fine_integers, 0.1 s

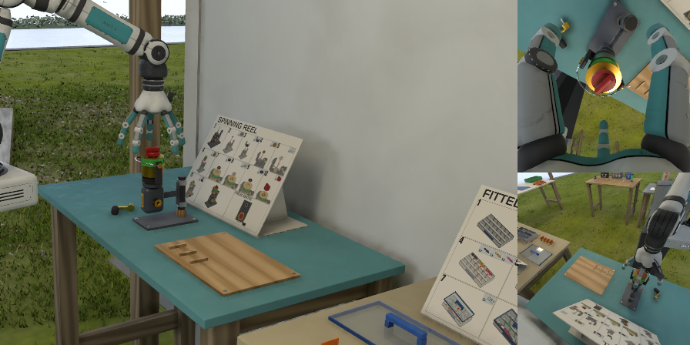R 496 -146 230, -1 0 -100, -54 -84 1, 158, tips 0 -90 146, 86 -28 147, 53 73 147, -53 73 146, -85 -28 147. Camera -685 -1595 655, 72 64 -26, 67 -74 4
49628,-14620,23002,30097,-8886,-100,15810,0,-9027,14641,8610,-2782,14664,5250,7252,14659,-5313,7281,14649,-8513,-2764,14683

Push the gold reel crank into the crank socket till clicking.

49554,-14259,24132,30133,-8753,-108,14965,0,-7978,14644,7887,-2573,14668,4841,6690,14661,-4792,6651,14655,-7855,-2611,14685
